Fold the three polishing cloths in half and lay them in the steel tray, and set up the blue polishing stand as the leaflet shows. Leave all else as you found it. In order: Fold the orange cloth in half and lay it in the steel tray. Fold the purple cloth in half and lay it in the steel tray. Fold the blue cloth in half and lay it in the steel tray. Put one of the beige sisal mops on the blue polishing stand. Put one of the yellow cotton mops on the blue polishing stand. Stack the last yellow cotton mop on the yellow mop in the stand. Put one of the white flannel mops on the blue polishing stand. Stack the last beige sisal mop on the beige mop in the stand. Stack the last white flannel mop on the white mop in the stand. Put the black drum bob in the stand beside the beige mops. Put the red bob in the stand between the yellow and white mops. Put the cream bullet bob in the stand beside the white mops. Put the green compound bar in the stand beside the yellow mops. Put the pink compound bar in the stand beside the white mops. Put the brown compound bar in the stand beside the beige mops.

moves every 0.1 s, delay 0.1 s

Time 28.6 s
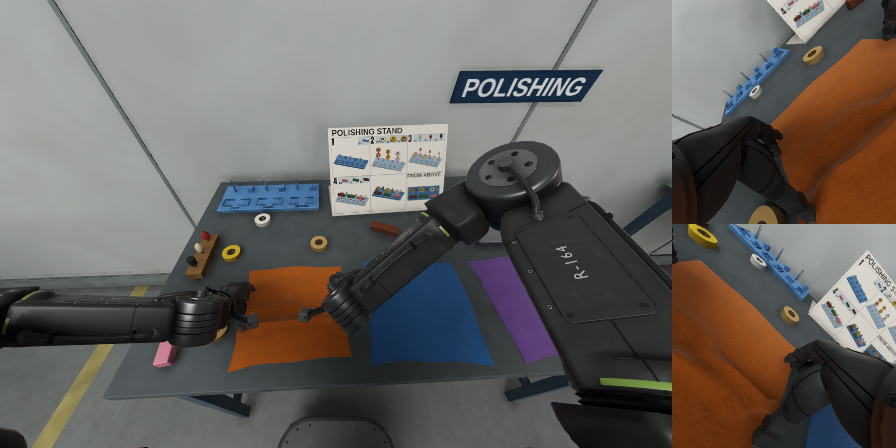C545 R498637315500600500493500600080t513489603i518589604m503590605r489590602l476587586e556546309 L443637310500600500507500400069t513511603i515411604m505448593r490443598l477432592e377562267 E500545

Li498499500m500508482r501512466l506523462
Lm501502494l502505476
Lm501501495l500500490
R501500500 Lr500500498
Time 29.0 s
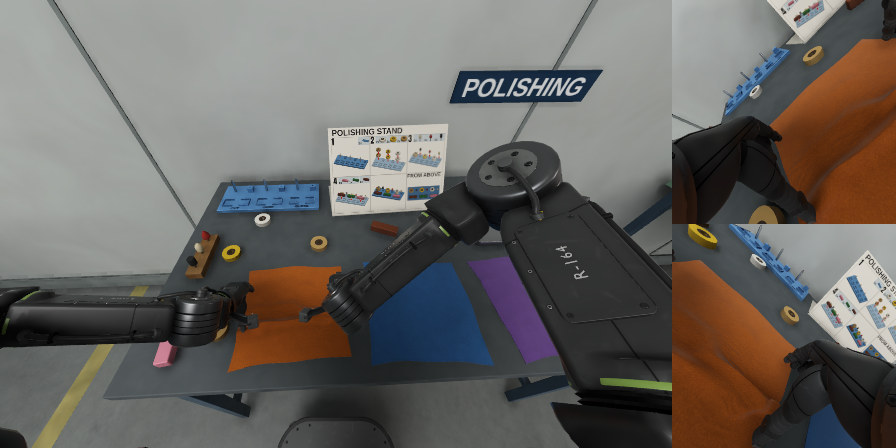C545 R498637315500600500493500600080t513489603i518589604m503590605r489590602l476587586e556546309 L443637310500600500507500400060t513511603i513412604m505464566r491466557l483468553e377562267 E500545

R500502500 L501502498l500499497
R500505499 L501505498l500500499
R500509499501500500500 L501509497l500500499
R501512499 L500511496501500500500
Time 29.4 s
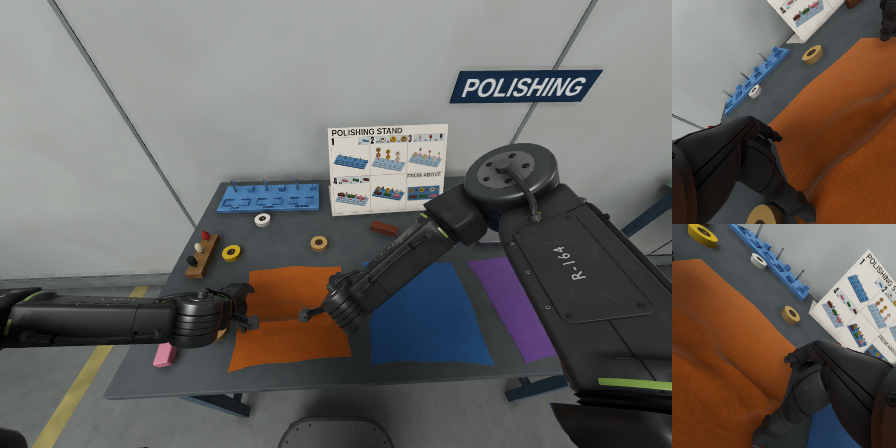C545 R497638315500600500493500600080t513489603i518589604m503590605r489590602l476587586e556547309 L443638309500600500507500400060t513511603i513413604m505464562r491466555l482468550e378563267 E500545

R501511499502500501500e496509501 L500510496
R501508499 L501508497
L501504498
R501502499
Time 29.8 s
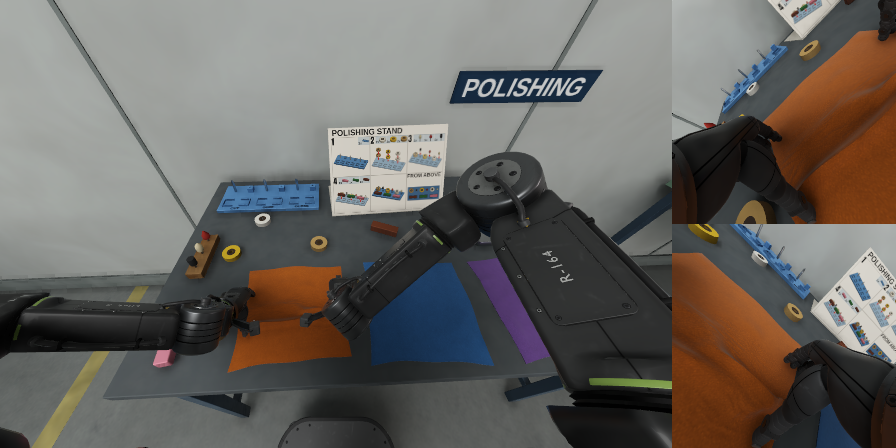C545 R497641315500600502493498600080t513489603i518589604m503590605r489590602l476587586e555550310 L443642308500600501507501400060t513511603i513412604m505464562r491466555l482468550e378565267 E500545

hold
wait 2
Rt500503501i500497501m500497500r500497500l500498501 L501500499t500498501i500503501
Rt500508501i500492501m500491500r500491500l500493503 Lt500492501i500508501
Rt500512501i500488500m500487500r500488500l500490505 Lt500488501i500512501
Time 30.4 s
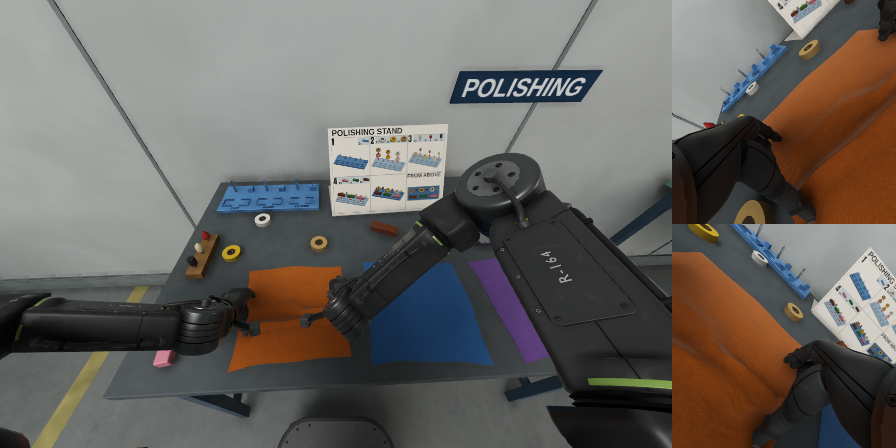C545 R497642315500600502493498600080t513490603i518587605m503589605r489588602l477585587e555551310 L443642308500600501507501400059t513510603i513414605m505464562r491466555l482468550e378565268 E500545

Ri500489500m500487500r500488500l500489503 Lt500487501i500511500
Rt500513501i500490500m500487501r500488500l500495501
Rt500509500i500494500m500495500r500495500l500496500 Lt500495500i500508499
Ri500496500m500495500r500496500 Lt501496500i500504500
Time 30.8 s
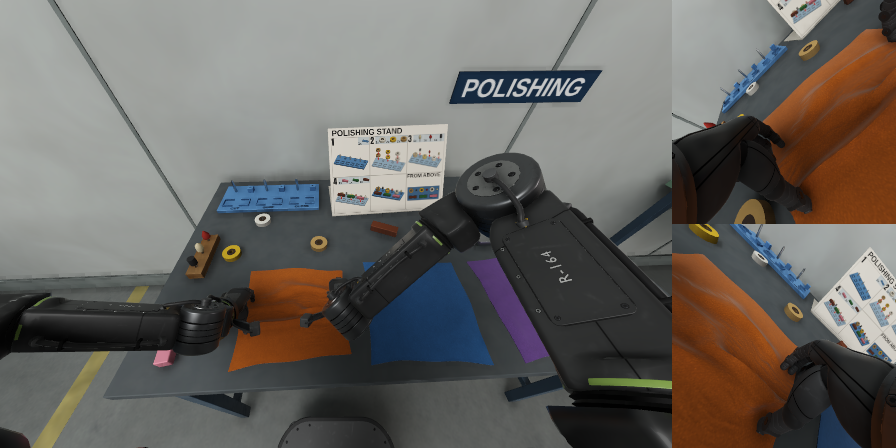C545 R497642315499600502493498600062t513500604i518572606m503576605r489573602l477573592e555551310 L443642309500600501507501400045t512502605i513426605m505464562r491466555l482468550e378565268 E500545

Rt500506500m500495500 Lt501490501i501510500m500500498r500500498l500499498
Rt500507500 Lt501486501i501512500m500500497l501500498
R500501499t500504501i500499500m500499500r500497500l500498500 Lr500500497l501500498
Rt500509501i500496500m500498500r500496500l500497500 Lt501487500i501509499m500500497l501499498
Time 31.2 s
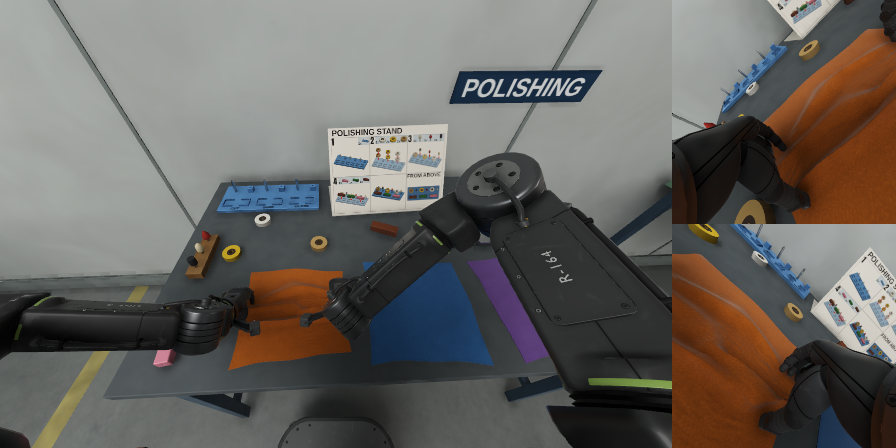C545 R497642315500600502493498600056t512503604i518570605m503574605r489571602l477571592e555551310 L443642309500600501507501400037t512499605i513434605m505464560r491466553l482467548e378565268 E500545

Rt501513500i500494500m500497500r500496500l500497500 Lt501487500i500508499m500500497r500500498l501500498
Rt501513500 Lt501487499i500506499r500500498l500500498
Ri500496500m500497500r500498500l500498500 Lm500500497r500500498l500500498
Rt501512499i500496499m500496499r500497500l500497500 Lt501491499i500501500r500500498
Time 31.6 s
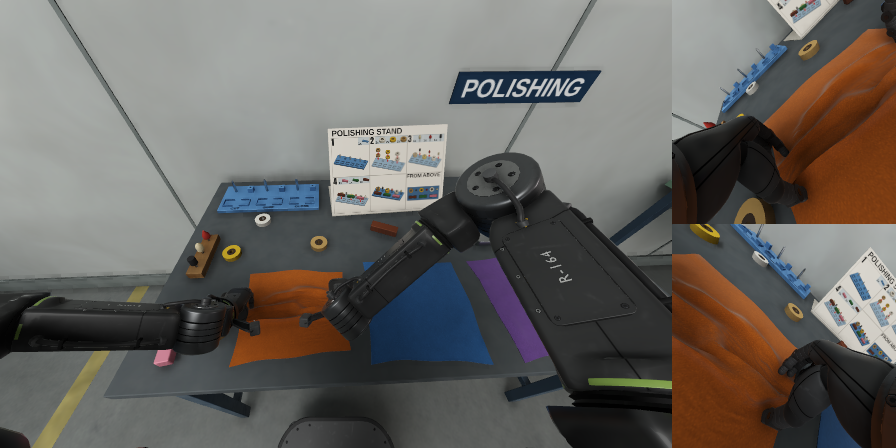C545 R497642315500600502493498600048t512508605i518565605m503572605r489567602l477568592e555551310 L443642309500600500507500400027t512493605i513443604m505464557r492466551l482467546e378565268 E500545

Rt501509500i500498500m500496500r500496500l500497500 Lm500499498r500499498l500499499
Rt501507500r500496500l500497500 Lm500499500r500499499
Rt501505500m500498500r500496500l500497500 Lt500494500i499499500m500500502r500499501l500500501
Lt500495500m500500503r500500502l500500502
Rt501506500i500499500m500498500l500498500 Lt501494500i500500501m500500503r500500503
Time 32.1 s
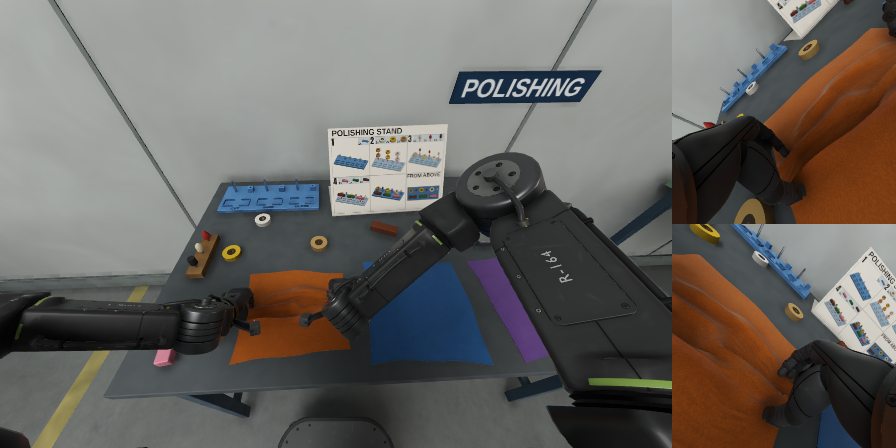C545 R497641315500600501493499600043t512509605i518562605m503569605r490562602l477564591e555550310 L443642309500600501507501400026t512491604i513443604m505463555r492466549l482466545e378565268 E500545

R501502500500500500500t501511499i500497499m500497500 Lt501489500i501505500r500500501
Rt501513499i500496499m500497500 L500501501500500500500t501486499i501508499m500500498r500499499l501500499
Rt501513498r500499500 Lt501486499i501508498r500500498l501499498
R501502501500500500500t501512499i500497500m500496500r500497500l500498500 Lt501486498i501507498r500500498
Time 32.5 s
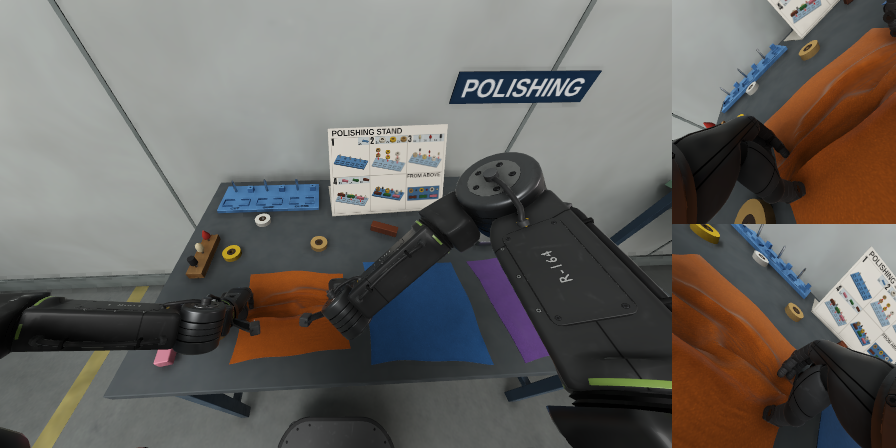C545 R497642315500600501493499600039t512512605i518559605m503567605r490561602l477562591e555550310 L443642309500600500507500400022t512489604i513446605m506463558r492465551l482466546e378565268 E500545

Rt501510499i500497500m500495500r500497500l500497500 Lt501487498i500505499m500500498r500500498l500500498
R501501500t501507499i500496500m500495500r500497500l500497500 Lm500500498r500499498l500500498
Rt501507499i500496500m500494500r500497500l500497500 Lt501490499i500503500
Rt500506499i500496500r500496500l500497500 Li500503499m500499498r500499499l500499499
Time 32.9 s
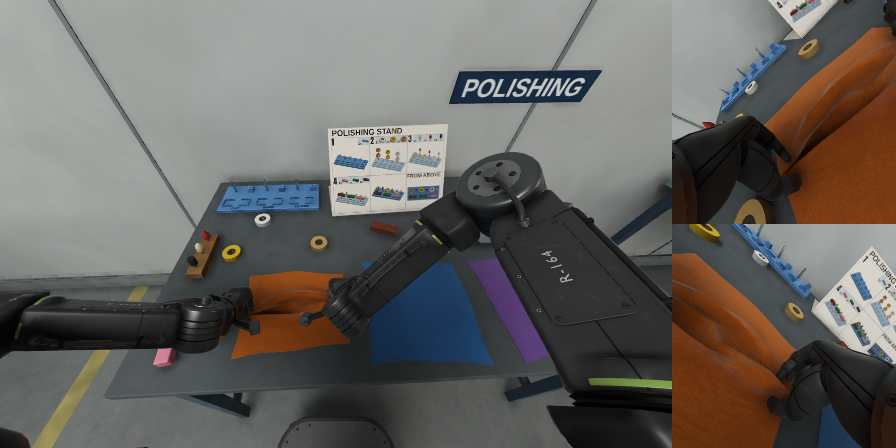C545 R497642316500600501493499600025t513522604i518556605m504565605r490558602l476559592e555550310 L442642309500600500507500400009t513479603i514453603m506463554r492465549l482466544e378565268 E500545

Rm500494499l500497500 Lr499499499
Rt500504499i500497499m500493499r500497500l501496500 Lt500495499i500501500m500499500
Rm500493499r500497500 Lt500497500i500499502m500500502r500500501l500500501
Ri500498500 Lt500498500i499497502m500501503r500501502l500501502
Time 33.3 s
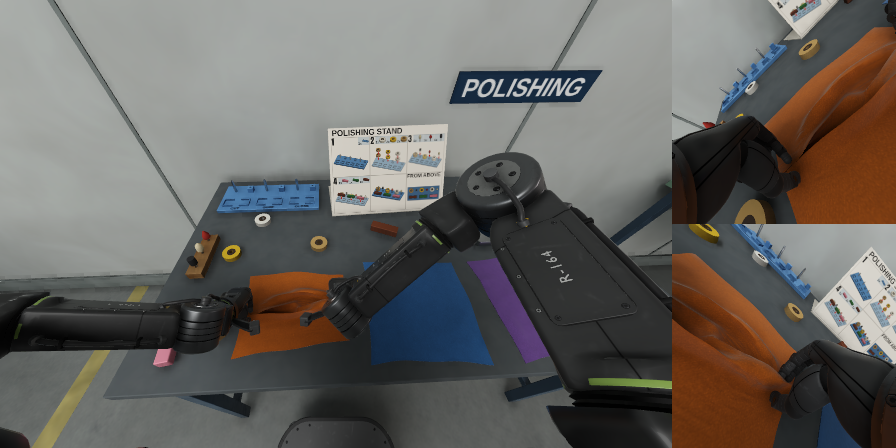C545 R497642316500600501493499600016t513528603i518551604m504562605r490554602l477556592e555550310 L442642309500600500507500400007t513478604i514455603m506462553r491464547l482465543e378565268 E500545

Rt500502500r500498500l500498500 Lm500501503r500501503l501501503
Ri500499500m500496500 Li500498501m500501503r500501503l501501503
Rt500500501r500498500l500498500 Lt500498500i500499501m500500503r500501503
Rt499498501 Lm500500503l500501502
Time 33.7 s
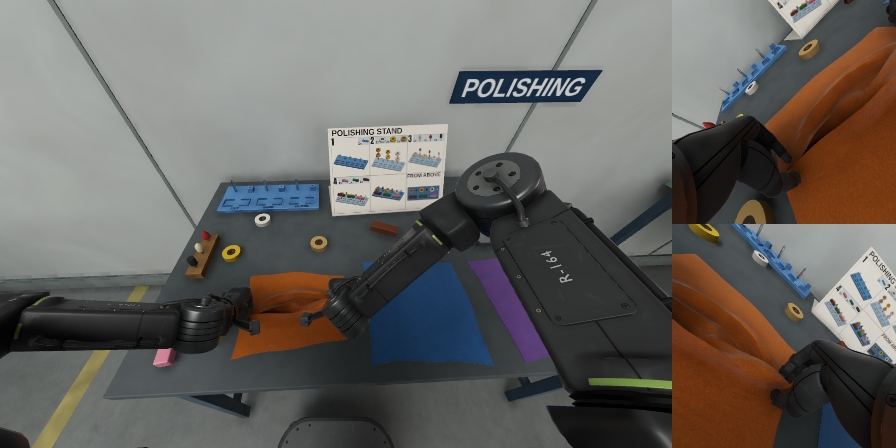C545 R497642315500600501493499600012t514530602i518550604m504560605r490551602l477553592e555550310 L442642309500600500507500400007t513478604i514453604m506463556r491465550l482466546e378565268 E500545

Rt499497501i500501501r500498500 Lm500500503r500500502
Rt499497501l500499500 Ll500501502
Rt500497501
Rr500499500l500499500 Lm500500501r500500501
Rl500499500
Rt500501500i500499500m500496500r500499500 Lt500495500i500501500
Rt500505498i500497499m500494499 Lt501491498i501506498m500500499r500500499l500499499
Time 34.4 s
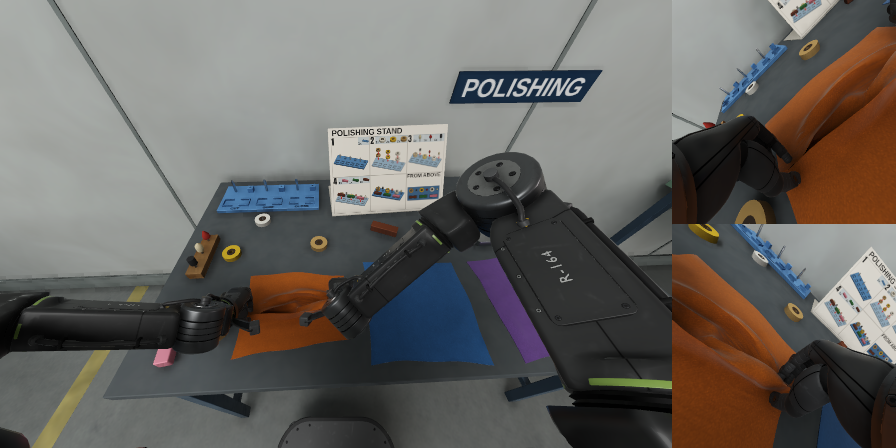C545 R497642316500600501493499600015t513527604i518550605m504559605r490549602l477550591e555550310 L442642309500600500507500400007t513478604i514453605m506463561r492466554l482467549e378565268 E500545

Rt501507498i500496499l500499500 Lt500488497i501508497m500500497r500500498l501500498
Rm500494499r500499500 Lt500488497i501509497l501499498
Lt501489497m500500497r500500498l501499498
Rt500504499i500498499l500499500 Lm500500497r500500498l500500498
Rm500496499r500499500 Lr500500498l500500498
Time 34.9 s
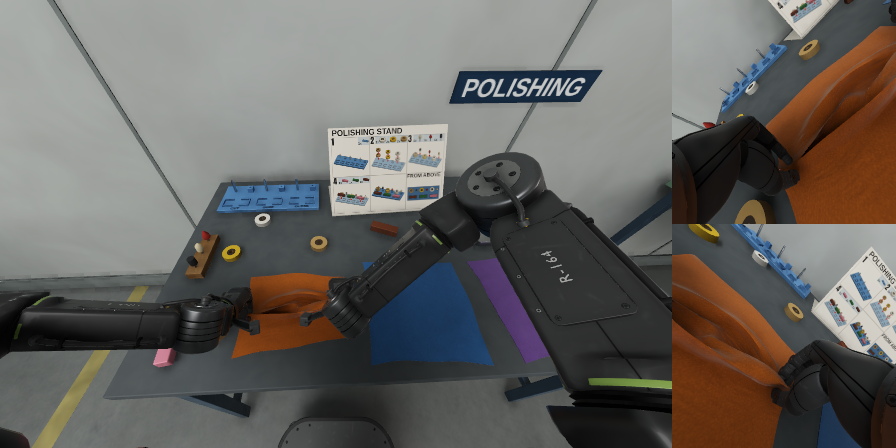C545 R497642315500600501493499600007t514531603i518547604m503556605r490548602l477549591e555550310 L442642309500600500508500400003t513476604i514457604m506463558r492466552l483466547e378565268 E500545

Lm500500497r500500498l500500498
Lr500500498
Lr500499498l500499498
Lm500499499
Rt500505499i499498500m500496500 Lt501488497i502508497r500499499
Rt501508497i499496499m500495499 Lt501485496i502510495r500499499
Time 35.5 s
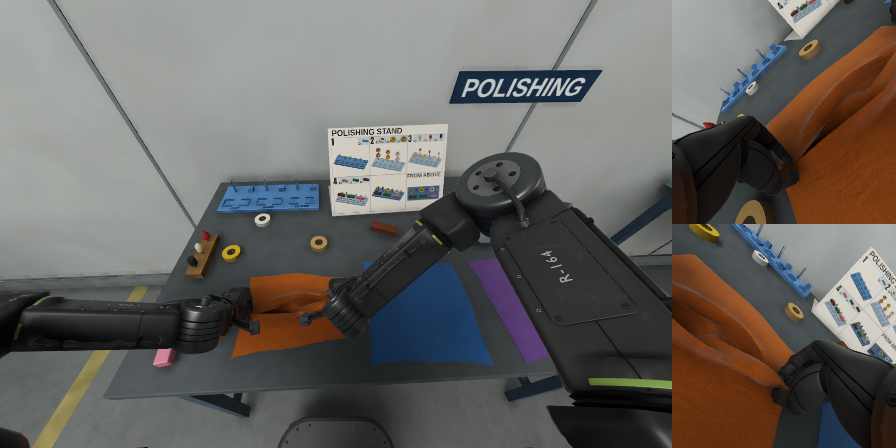C545 R497642315500600501493499600006t513532603i518547604m503555605r490547602l477549591e555550310 L442642309500600500508500400003t513475604i514457604m506462553r492465548l482466543e378565268 E500545

Rr500499500l500499500 L501501499i502511495l500499500
R501500499t501509497i500495499m500495499 L501500499
R501499499r500499500 Lt501486496
Ri500495498r500499500l500499500 L500500499
R501499499t501510497i500494498m500495499r500498500l500498500 L500500499i502512495
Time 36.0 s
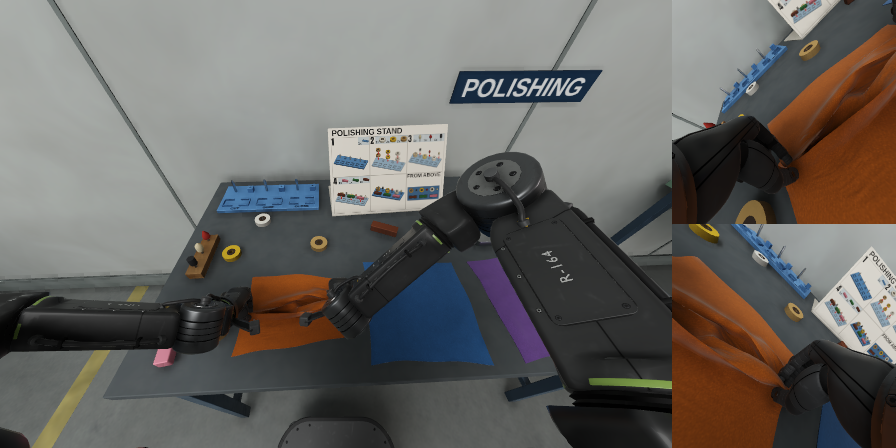C545 R497641315500600501492499600004t513532603i517546605m503553605r490546602l477548591e555550310 L443641309500600500508500400001t513473604i514456604m506462553r492464547l482465543e378565268 E500545

R501498499 L501498499
R501496499 L501497499t501487496
R501493499i499493498m500495499r500499500l500499500 L501494499
R501491499t501510496r500499500 L501491499
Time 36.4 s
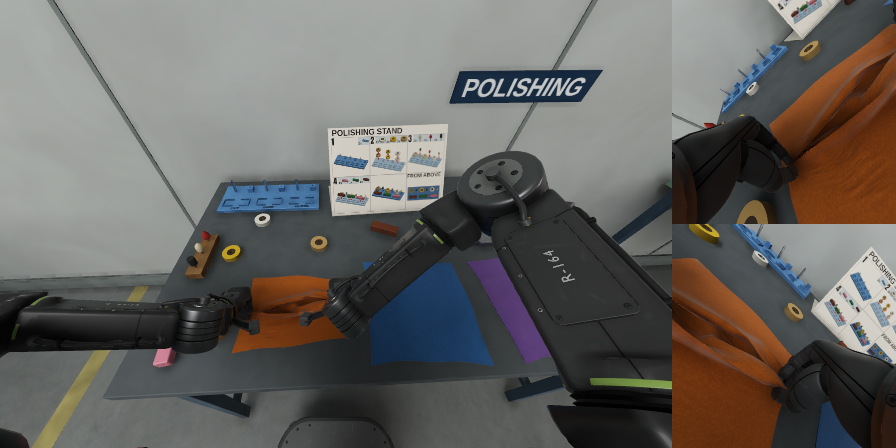C545 R497641315500600501493499600003t514533603i518546605m503551605r490544602l477546591e555550310 L443641308500600500507500400000t513471604i514458604m506462553r492464547l482465543e378564267 E500545

R501491499i499492497l500499500 L501491499t501487496i502512495
R501493499t501511496r500499500l500499500 L501493499
R501493500i500492497m501496498 L501493501
R501492502 L501491503i502513495
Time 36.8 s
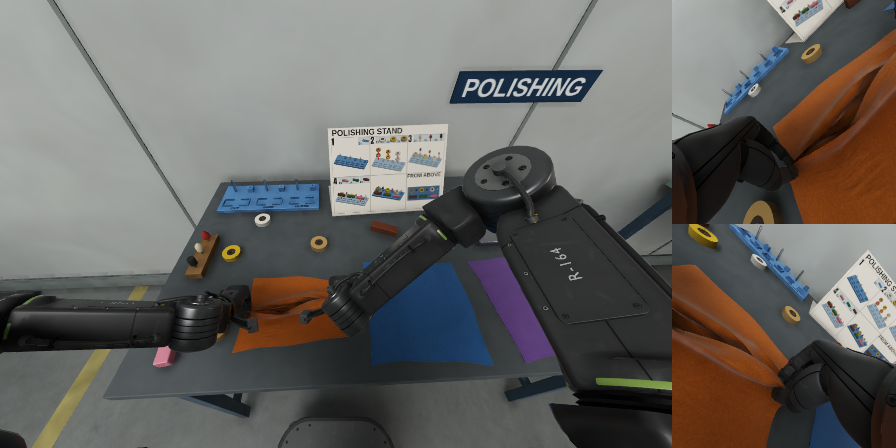C545 R497638315500600501493499600003t513533603i517546605m503550605r490543602l477545592e556548309 L443638308500600500508500400000t513471604i514458604m506462553r492464547l482465543e377564266 E500545

R501488505 L501487506
R501484507e502484497 L501483509t501486495
R501481508e503482497 L501481510t500485495i500513494e499488503
R501480508 L501480510
